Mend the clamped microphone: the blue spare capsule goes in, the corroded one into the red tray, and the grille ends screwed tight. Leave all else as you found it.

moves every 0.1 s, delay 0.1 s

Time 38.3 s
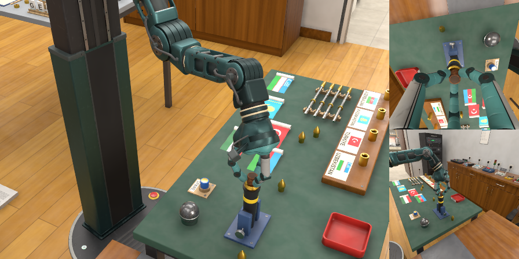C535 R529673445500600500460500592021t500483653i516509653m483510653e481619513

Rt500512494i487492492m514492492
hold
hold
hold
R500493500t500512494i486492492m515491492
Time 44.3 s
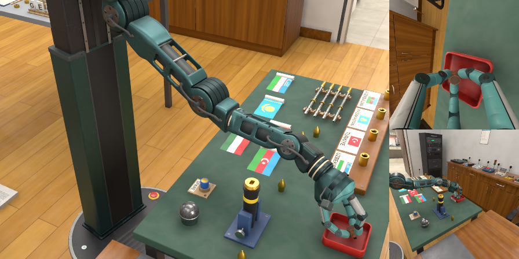C535 R590705434544582463450556566018t500485652i515509652m484509652e505658509

Rm518487489
Rt500510496i489493494m511492494
Rt500502499i498499499m502499499
Rt500499500i501500500m499500500
Rt500499500i501501500m499501500
Rt500498500i501501500m499501500
Rt500498500i502501500m498501500
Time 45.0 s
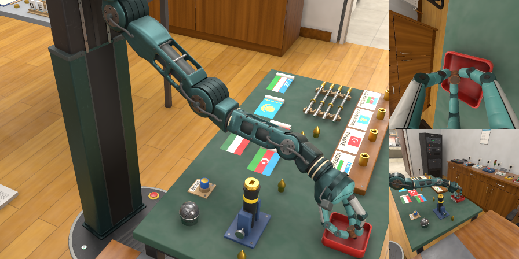C535 R590706434544582463450556566023t500483653i517510652m482511652e505658509

Rt500493500i504503500m496502500
hold
Ri502501500m498501500
hold
hold
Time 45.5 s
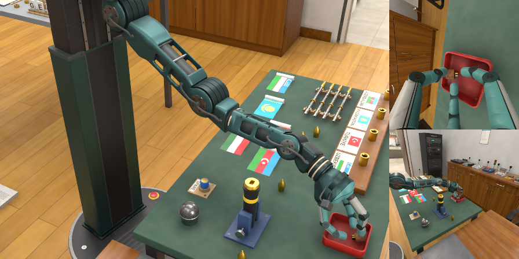C535 R590706434544582463450556566033t500476653i521512652m478512652e505658509

hold
R500499500
hold
hold
hold
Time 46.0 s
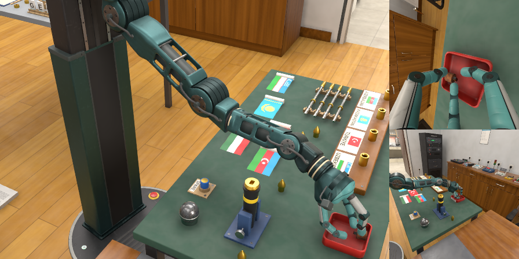C535 R590705434544582463450556566033t500476653i521512652m478512652e505658509

hold
hold
hold
R500497500e500497501
R500492500e500492501
R500486500e500487501
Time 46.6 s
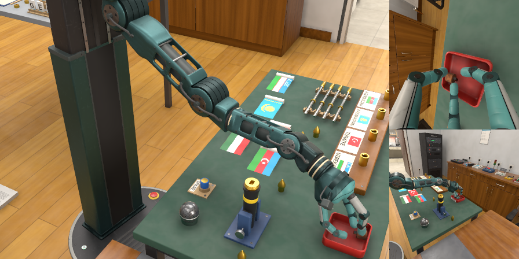C535 R590705434544582463450556566033t500476653i521512652m478512652e505658509

R500482500e500483501
R499479500e499482501
R499475500e499482501
R499476500e499482501
R500478500e500481501
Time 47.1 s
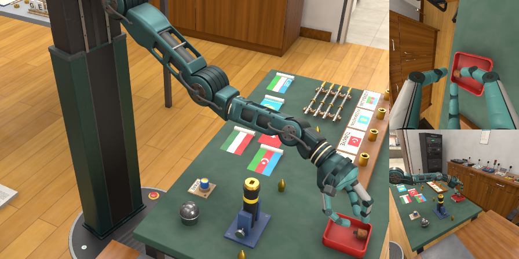C535 R590693434544582463450556566033t500476653i521512652m478512652e505649509

R500481500e500480501
R500481500e500480500
R500481500e500480500
R500480500e500480501
R500480500e500480501
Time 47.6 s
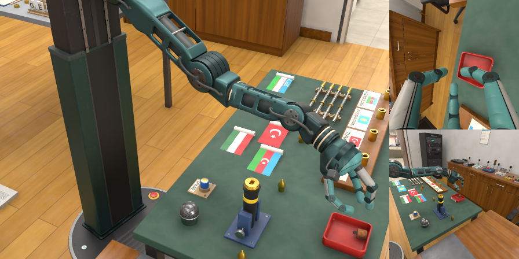C535 R590683434544582463450556566033t500476653i521512652m478512652e505639509

R500480500e500480501
R500481500e500480500
R500481500e500480500
R500479500e500480501
R500480500e500480501
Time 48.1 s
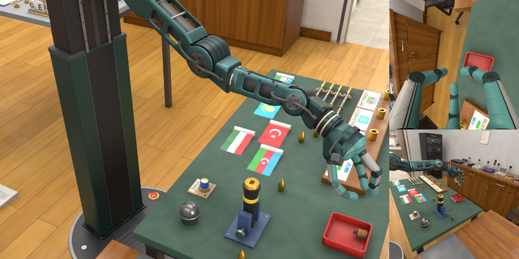C535 R590672434544582463450556566033t500476653i521512652m478512652e505628509

R500481501e500480501
R500480500e500480501
R500480500e500480500
R500480500e500480500
R500480500e500480500
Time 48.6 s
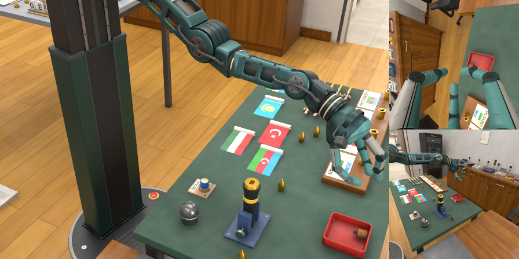C535 R590662434544582463450556566033t500476653i521512652m478512652e505618509

R500480500e500480500
R500480500e500480500
R500480500e500480500
R500481500e500480500
R500481500e500480500
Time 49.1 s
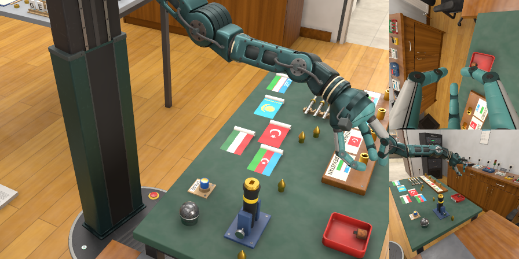C535 R590651434544582463450556566033t500476653i521512652m478512652e505607509

R500482500e500480500
R500485500e500480500
R500489500e500482500
R500494500e500489500
Re500496500
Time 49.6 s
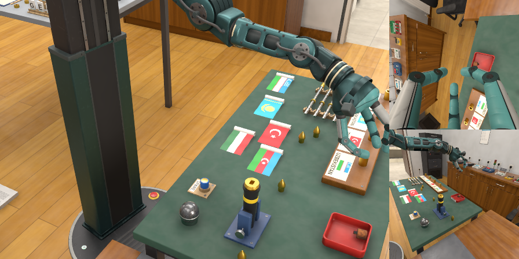C535 R590643434544582463450556566033t500476653i521512652m478512652e505595509

R500500500
hold
hold
hold
R491505505500503497500t500495499i505503500m496502500
R480512511500507494500t500494499m495503500
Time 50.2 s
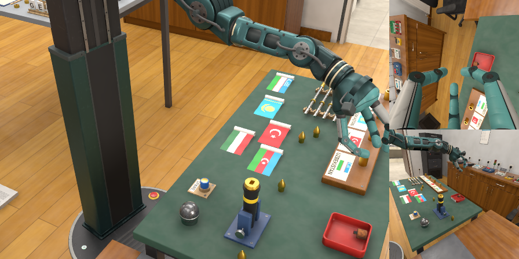C535 R590643434544582463450557566033t500476653i521512652m478513652e505596509

R466519518501512490500t500495500
R457522522502516486500
R451525525503519483500
R449526526505521482500
R449526526508521481500
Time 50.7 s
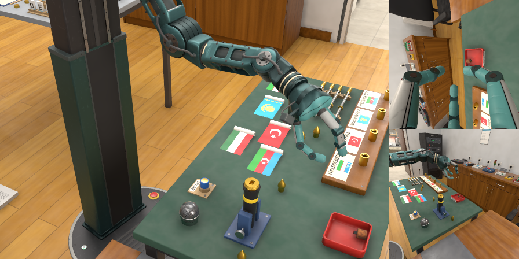C535 R569654445551572453483562577044t500470653i526515652m473515652e488622524

R450526526510522482500
R450526526514523484500
R450526525518523486500
R450527525522524490500
R451527524525525495500
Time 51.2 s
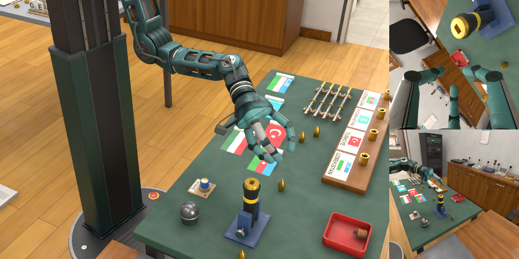C535 R543667458551569449533539586044t500470653i526515652m473515652e467635541

R452527524528526500500
R452527524530527504500
R453528524532528509500
R454529523532529513500
R458529521530528516500
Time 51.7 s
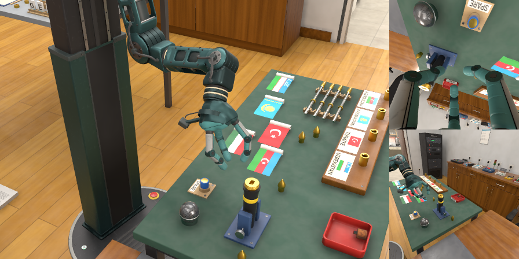C535 R516682472527592472573500569044t500470653i526515652m473515652e462636544

R464529518526525517500
R477526511518518514500
R490521505510511509500
R497511502
R499503501502501501500
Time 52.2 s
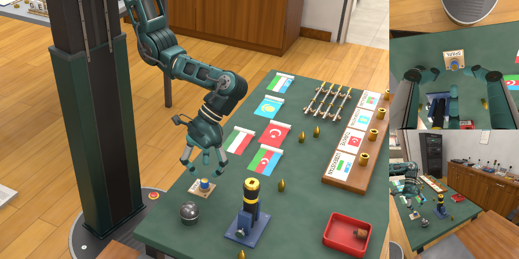C535 R502696479500600499592500540044t500470653i526515652m473515652e471632533

hold
hold
R501507500t500503500i498499500m502499500
R502515499t500505500i496498500m504498500
R502519500t500505500
